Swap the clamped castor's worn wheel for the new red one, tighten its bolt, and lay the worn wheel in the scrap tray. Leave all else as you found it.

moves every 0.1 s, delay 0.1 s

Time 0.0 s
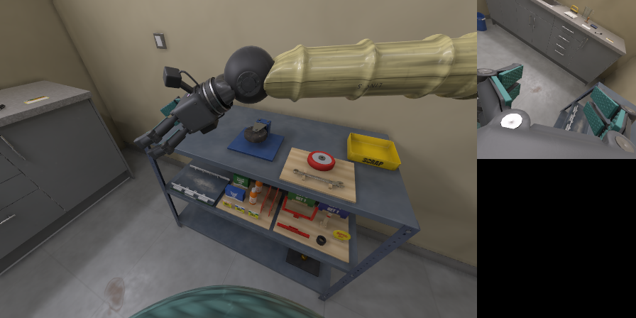C540 R455547333415552509506493600112e622515310

hold
R501501501
R506504505500501498500
R514510511500503494500
R525515518500504491500
R536520524500505488500
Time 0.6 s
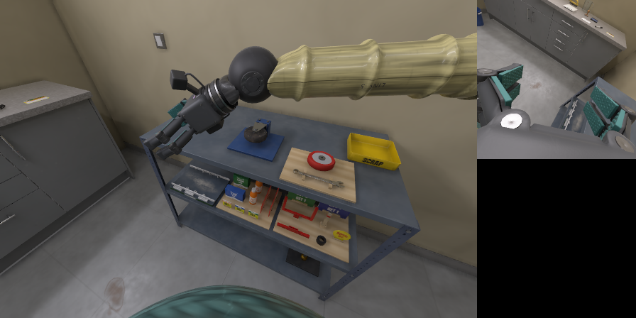C540 R461551338419558512509493599112e625515308

R547525529500507485500e518501485
R557528530499508482500e520500482
R567530530497509480500e522499479
R577530528496510478500e523499477
R584529524495510477500e523500476
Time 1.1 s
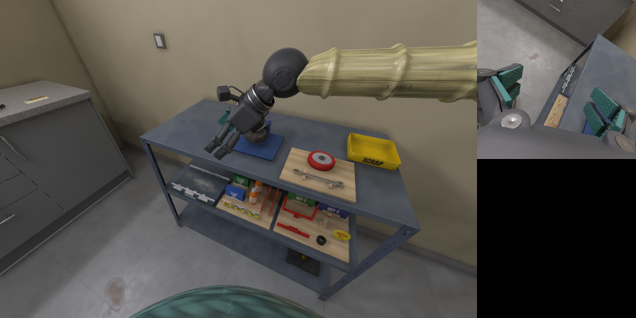C540 R490565352441578519520491598112e634517300

R587527518493510477500e522500475
R588524512492509478500e521500474
R585520506491509479500e519501476
R580516500491508480500e517501478
R572513495491507482500e514501480
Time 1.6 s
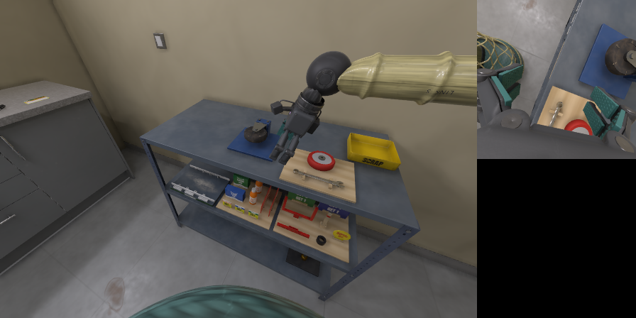C540 R536578359477596514534495594112e648519286

R562510493491506485500e512502483
R550507493492505488500e509502487
R536504494494504491500e505500491
R522502495496502494500e502499495
R510500497498501496500
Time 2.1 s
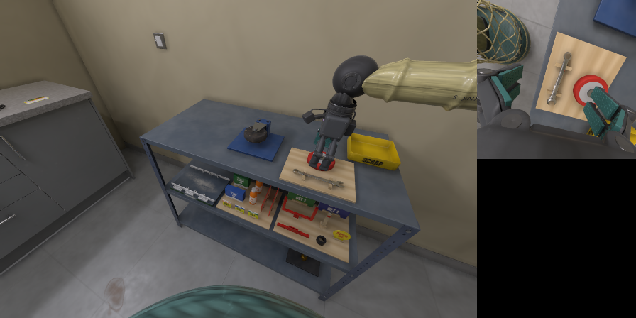C540 R564583356497600501542500591112e655521277

hold
hold
hold
R500501500500500500460
R500505501500500500460
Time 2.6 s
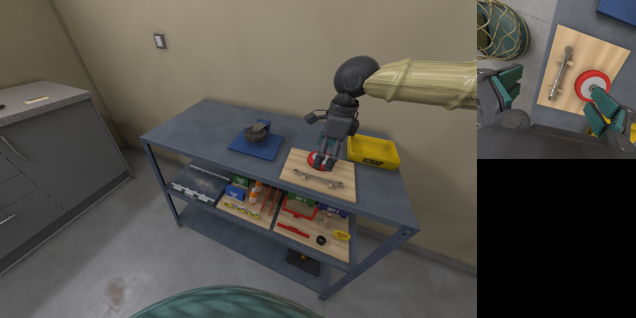C540 R565583356500600500542500591112e655521276

R500511502500500500460
R501520503500501500460
R502527503500502500461
R503530503
R503530503500501500500
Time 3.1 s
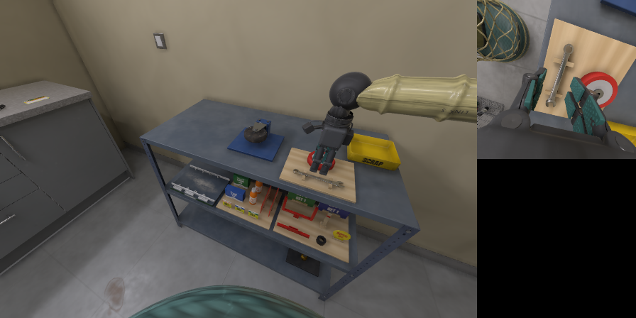C540 R567595357500600500544500590034e656525279

R502527503
R500523501
R500516500
R500509500e502507502
R500504500
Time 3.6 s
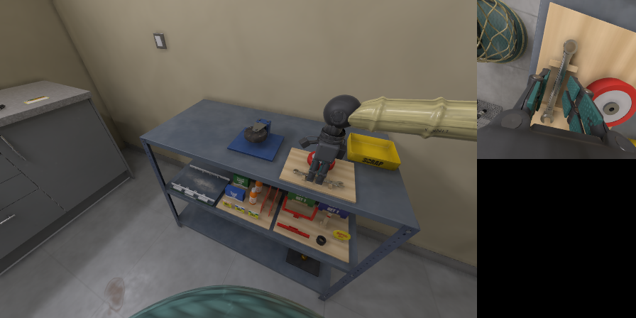C540 R567605358500600500544500590034e657529281

hold
R499500500
R499500500500500500466
hold
hold
hold
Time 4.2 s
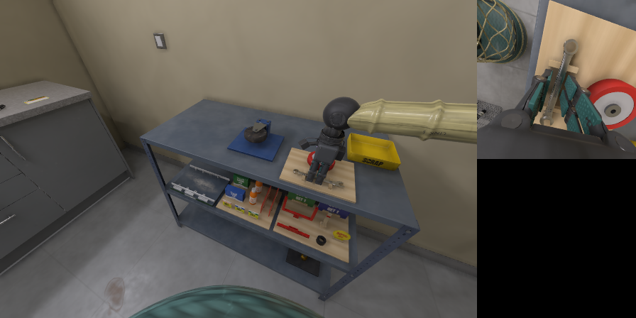C540 R567606358500600500544500590013e657530281

hold
hold
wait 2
R499494500500501500500
R499487501500502500500
R497478504500504500500
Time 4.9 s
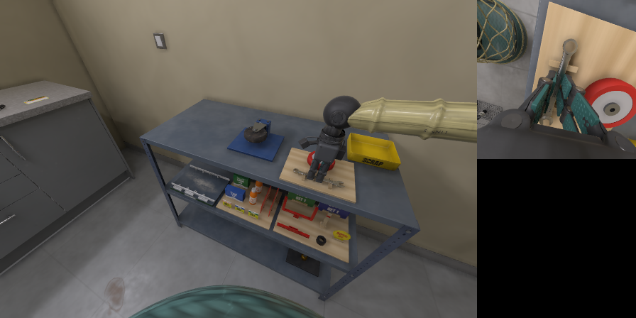C540 R567604358500600500546500589013e657529281

R493470508500506500500
R486466516500508500500
R480466524500509499500
R475469530500510499500
R472473533500510500500
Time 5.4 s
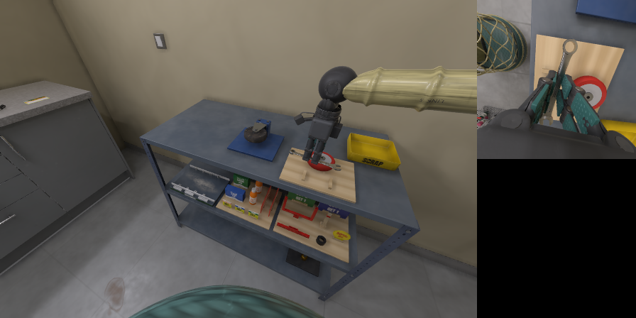C540 R559586368500600500559500581013e647519288

R470478536500510500500e467489531
R469482538500510500500
R468487539501510500500
R468490538501510500500
R471495534501509500500
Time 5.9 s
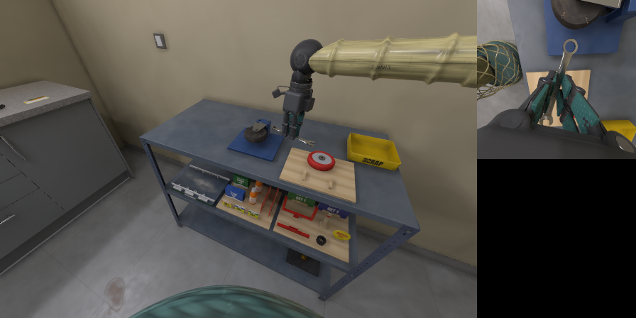C540 R542577389500600499573501568013e627513305

R476500530501508500500
R482505523501507500500
R486508516501507500500
R492509509501505500500
R497508504501503500500
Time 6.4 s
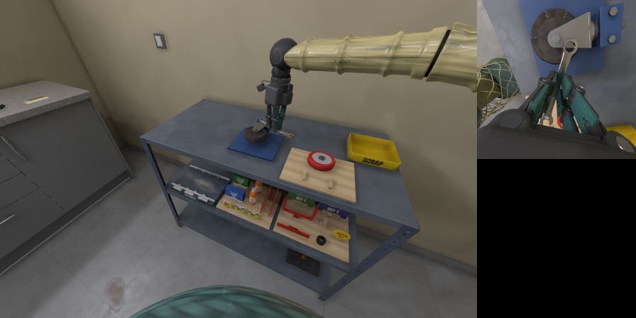C540 R533579400500600499581500559013e616514313

R499505501
hold
hold
hold
R496501497
R492503495
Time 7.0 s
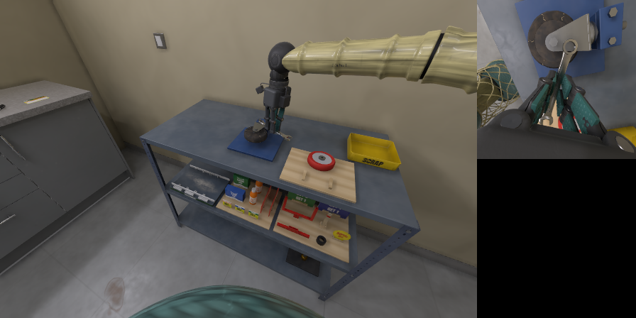C540 R532581400500600500582500557013e615514314

R488505493
R488506492
R491507493
R496506497
hold
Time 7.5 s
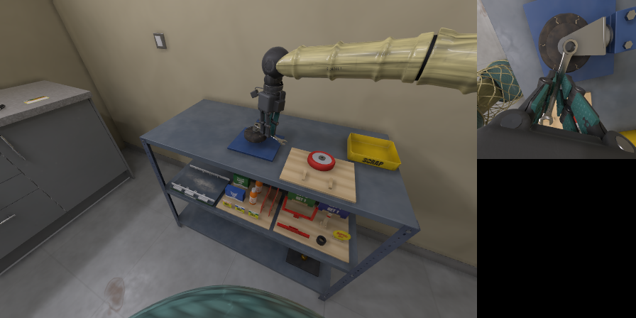C540 R527584397500600500582500557013e613514315

R500501500
R499500499500501500500
hold
R500499500
hold
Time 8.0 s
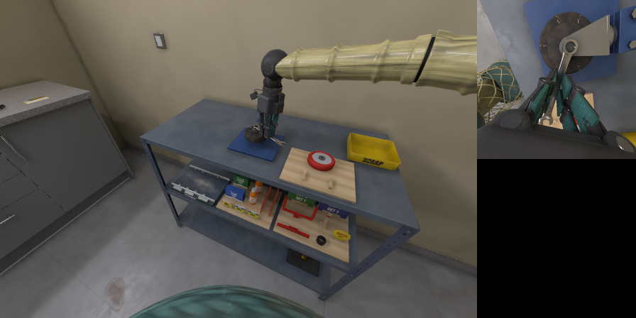C540 R527585397500600500583500556013e613514315

hold
R499501500
R499502500
R499503500
R500502500
R500502500
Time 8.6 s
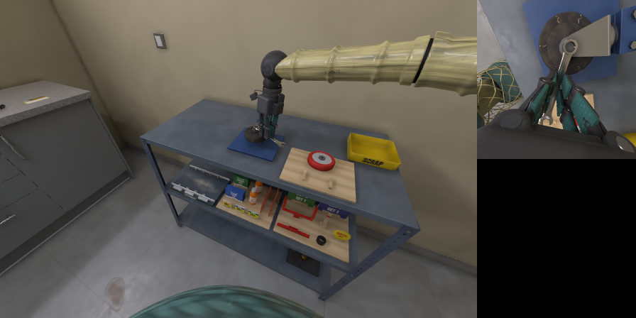C540 R527586397500600500583500556013e613515315

hold
R500502500
hold
R500501500
hold
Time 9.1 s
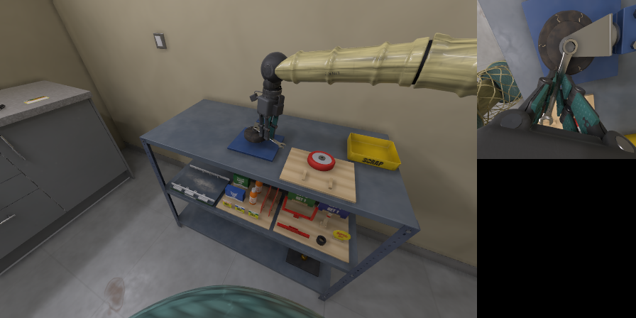C540 R527587397500600500582500557013e613515315

hold
hold
R501500501500496500500
R503500503500491500500
R505499505500487500500
R507499507500483500500
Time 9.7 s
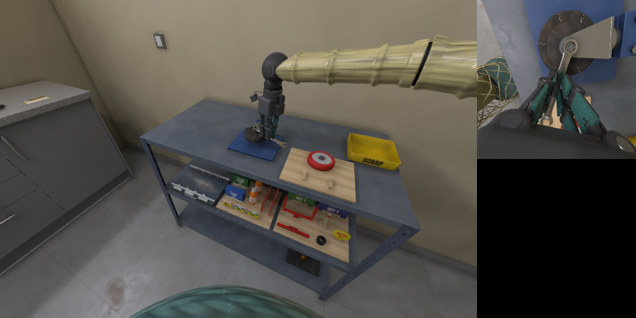C540 R528587398500600500578500563013e614516316

R508500508501480501500
R507500509501480501500
R506500510500480500500
R506500510500481499500
R505500510501481500500
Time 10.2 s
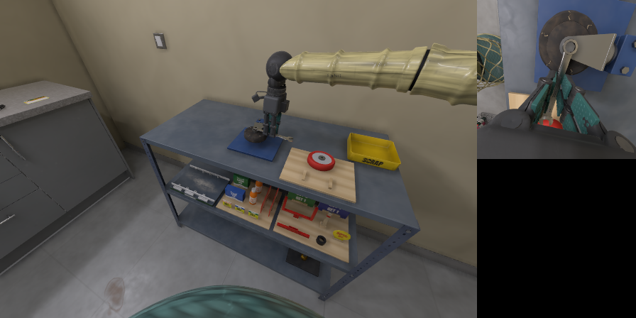C540 R532587402500600500549501587013e616522318

R504500510501481500500
R503500511500481500500
R502500510500483500500
R501500508501486500500
R500500506501491499500
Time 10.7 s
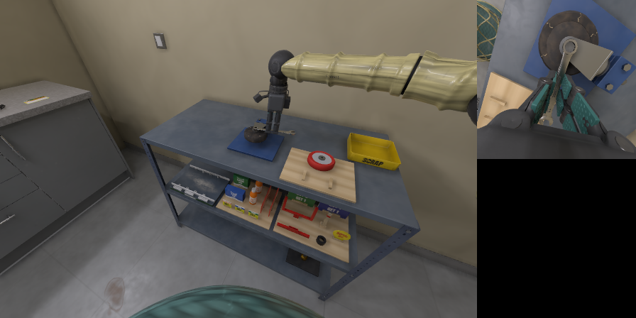C540 R534587408499600500517501598013e616526320

R499499501500499499500
R499500497500505500500
R499499497501505500500
R499498499
R499496500500501500500
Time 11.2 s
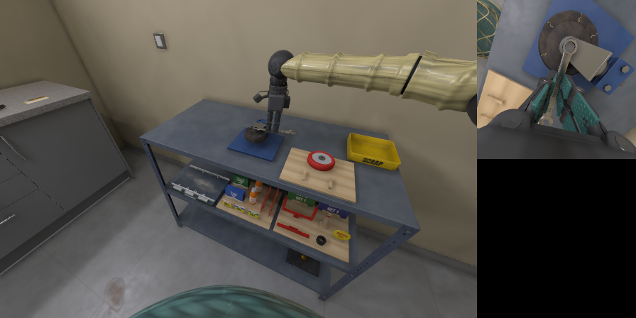C540 R534587407500600500519500598013e615525320

R499496500
R499495500
R499495500
R500497500
hold
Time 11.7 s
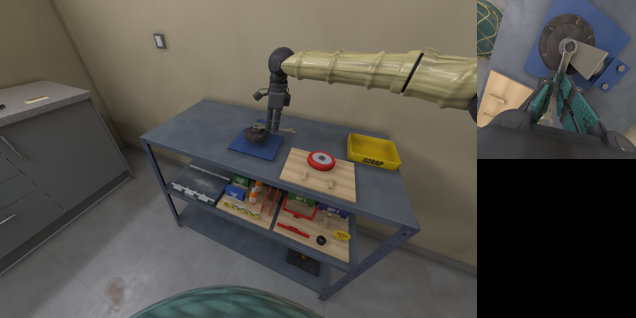C540 R534585407500600500520500598013e615525320

hold
hold
R501494498
R503490496500501500500
R506487490500503500500
R510488483500504500500
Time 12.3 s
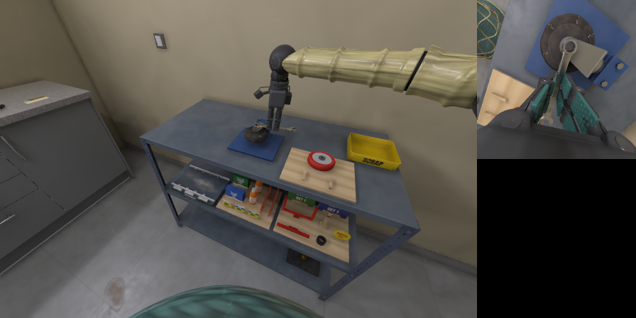C540 R534583407500600500520500598013e616523319

R517490473500504500500
R523494465499504500500
R527500461499505500500
R528505459499505500500e537502469
R528510458499505500500
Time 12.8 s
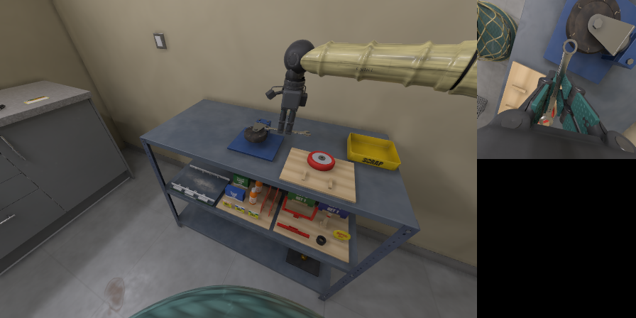C540 R544579391500600501528499596013e629519307

R528513459499505500500
R527516460499505500500
R526520461499505500500
R524525464499505500500
R521528469499505500500
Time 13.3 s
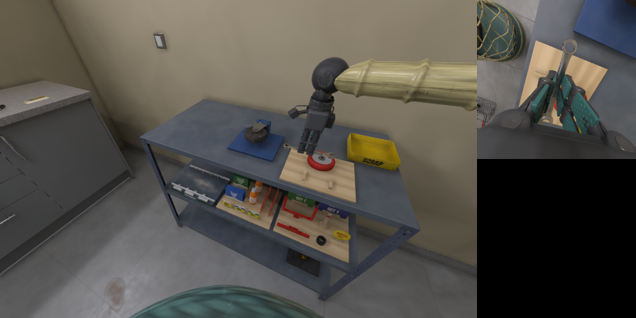C540 R559587369499600501537499593013e648523289

R515528477499505500500
R509526485499504500500
R504523492500502500500e508512496
R502518496500501500500e505511500
R501512498500501500500
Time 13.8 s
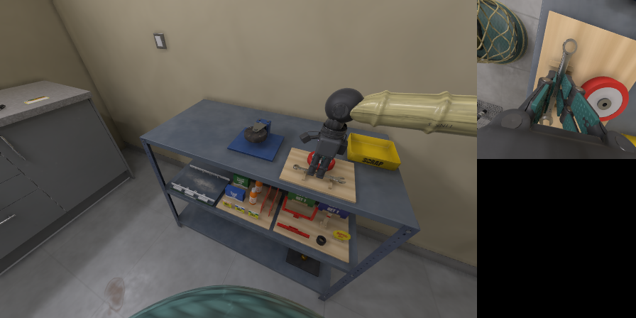C540 R567603358499600501544500590013e658530281

R500508500500501500517
hold
hold
hold
hold
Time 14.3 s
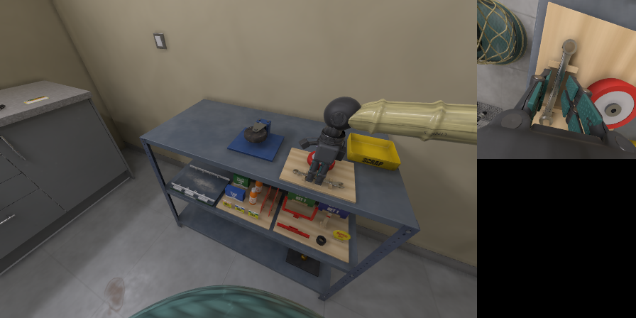C540 R567606358499600500545500589030e658531281

hold
R500494500
R500488500
R498485501502505500500
R497484503504510500500
R495484505505514500500
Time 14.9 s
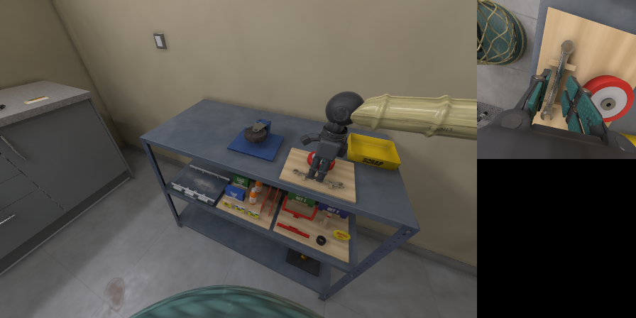C540 R567602358499600502548499588030e658529280

R493485508507517500508
R491486510508517501500
R490486511508517501500
R489487512508517502500
R487488513508517503500e493492504
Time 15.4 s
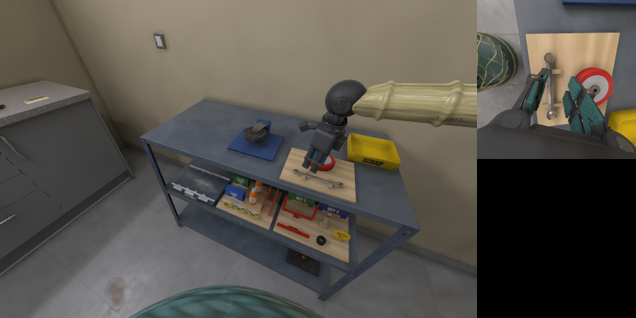C540 R563594363500599515572490569038e655522279

R486489514507517504500
R486490515507517504500
R485490516507517505500
R484489516507517506500
R485489517506517506500
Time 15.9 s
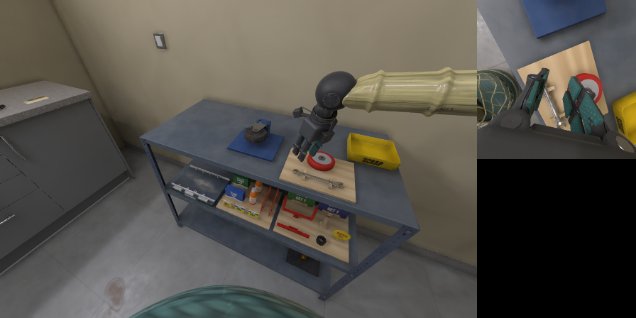C540 R556588371500596528591488540038e650517282

R484490517505517506500
R484491517504517507500
R483492517503517508500
R483492518502517508500
R483492518501517507500
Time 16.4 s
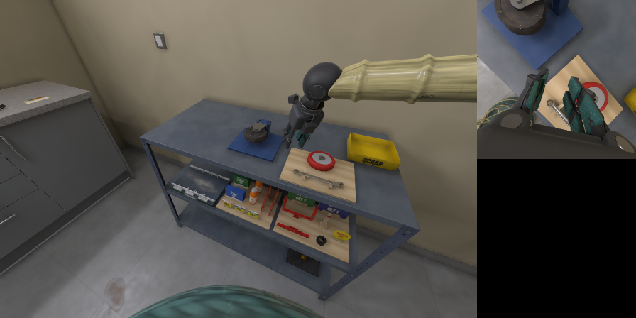C540 R546582381498593536600500504038e640511289

R483492518500517507500e484497515
R482493517499517508500
R483494517498517508500
R483494518497517507500
R482495517495517506500
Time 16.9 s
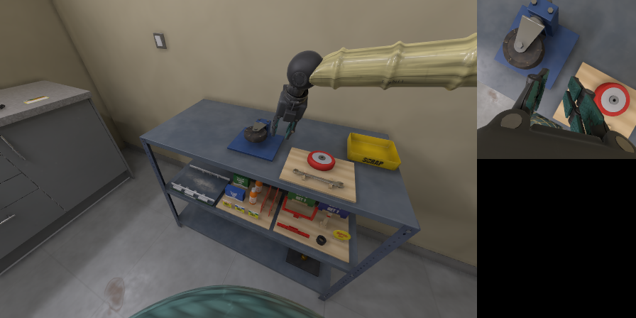C540 R538578390497594535596513475038e633509296

R483495517494517506500
R484496517494517505500
R484496516494516504500
R484497516493516504500
R485498516493517503500
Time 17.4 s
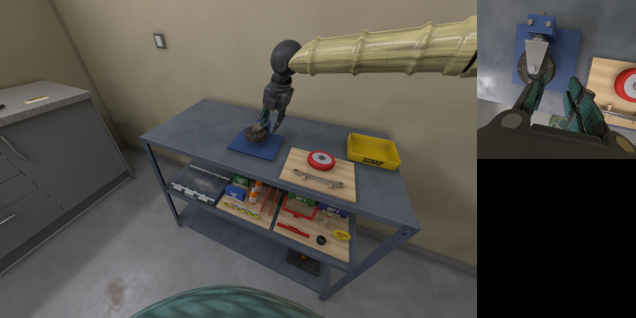C540 R529576399497597525581517444038e620507306

R486500515492517502500
R486500514492517502500
R487502513492517501500
R488504512493517500500
R489506510493517500500
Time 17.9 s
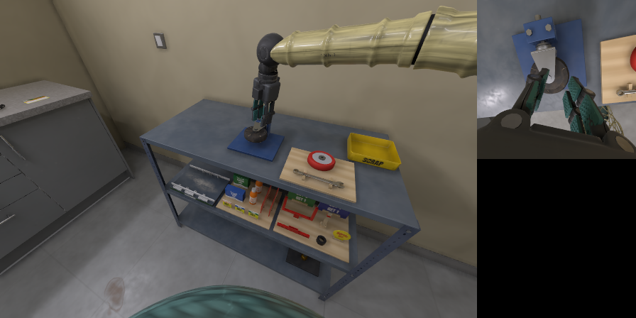C540 R520576407499600509555508417038e602508317

R492507508493516500500
R495507504495513499500
R498505502497509499500
R499502500
hold
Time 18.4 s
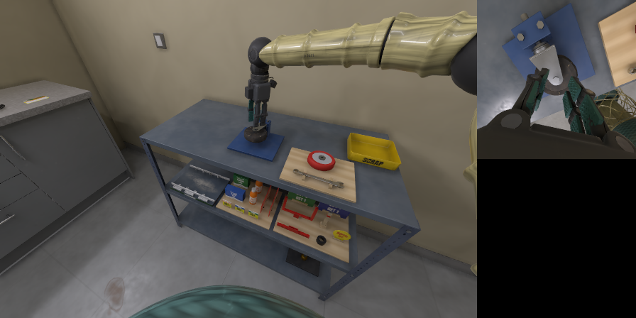C540 R517579411500600500534500406038e595509321

hold
hold
R499504500500500500484
R500509500
R500513500500499500500
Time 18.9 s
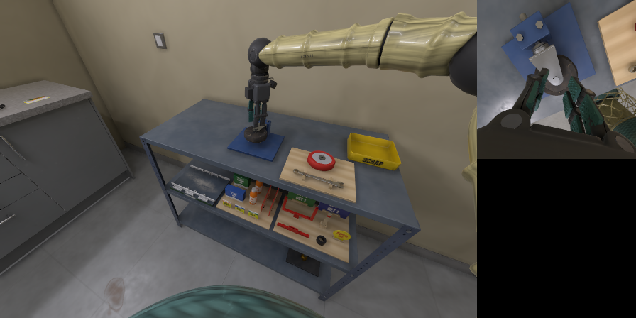C540 R517580410500600500534500406035e595509321

R500514500
R500511500
R500507500
R500503500
R500501500
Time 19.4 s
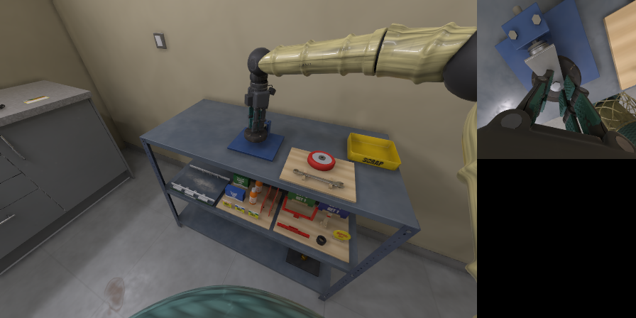C540 R517586410500600500535500406022e596512322

R499500500500500500478
hold
R500500500
hold
hold
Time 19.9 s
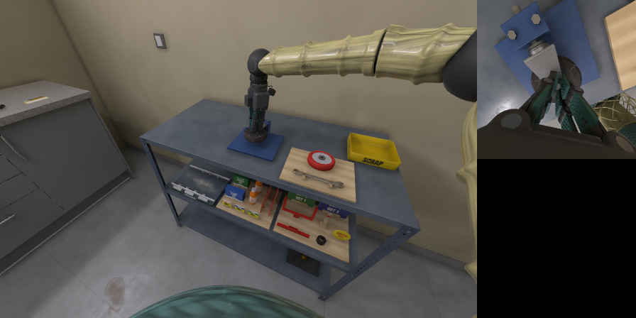C540 R517586411500600500535500406008e596512322

hold
R499500500500478500500
R499500500500456501500
R499500500500448501500e513521507
R499500500500447501500
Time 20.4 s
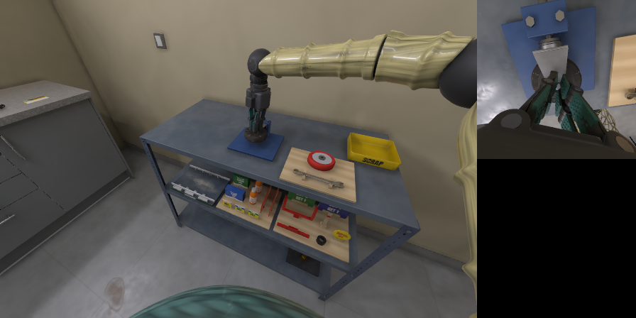C540 R517586411500600500570500429008e598515323

R499500500500447501500
R499500500500447501500
R499500500500447501500
R499500500500448501500
R499500500500448501500
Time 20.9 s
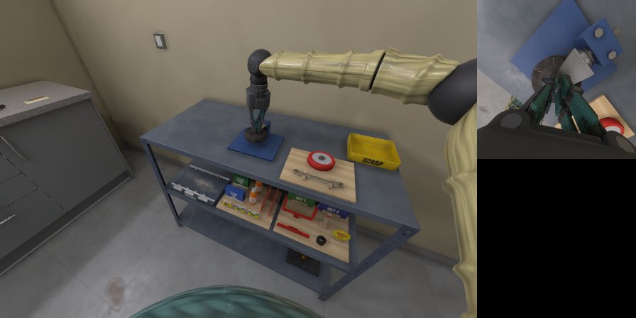C540 R517586411500600500595500530008e603526327

R499500500500448501500
R499500500500447501500
R499500500500447500500
R499500500500448500500e503516505
R499500500500448501500
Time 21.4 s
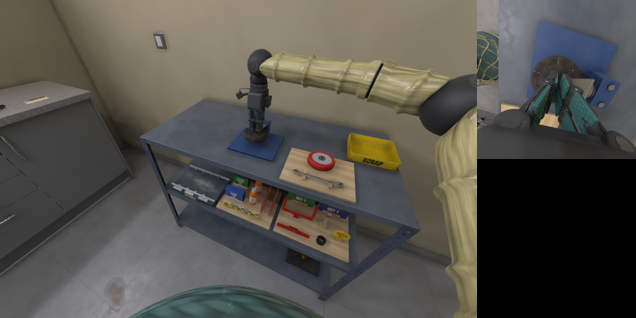C540 R517587411501600500536499593008e605532329

R499500500500448501500
R499500500500448500500
R498500500500448500500
R498500500500447500500
R498500500500447500500
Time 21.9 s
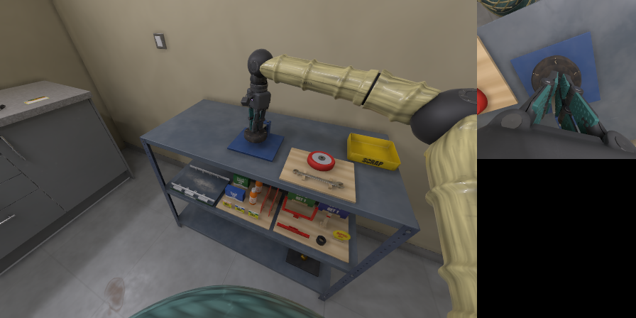C540 R517587411500600500434500575008e606540331

R499500500500448500500e501515504
R499500500500448500500
R499500500500449500500
R498500500500450500500
R498500500500452500500
